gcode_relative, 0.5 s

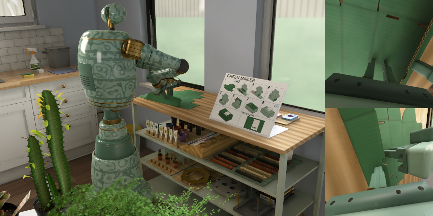R 422 -59 45, 57 5 -82, 82 8 57, 0. L 497 -22 15, 0 0 -100, -100 -9 0, 21. Base. Camera -993 -1754 677, 60 74 -31, 77 -64 -4

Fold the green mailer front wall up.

T1 G91 G1 X-53.4 Y-4.3 Z25.7 A-0.9 B12.0 C0.0 S0.0
T2 G91 G1 X0.2 Y0.6 Z3.9 A0.0 B0.0 C0.0 S21.8
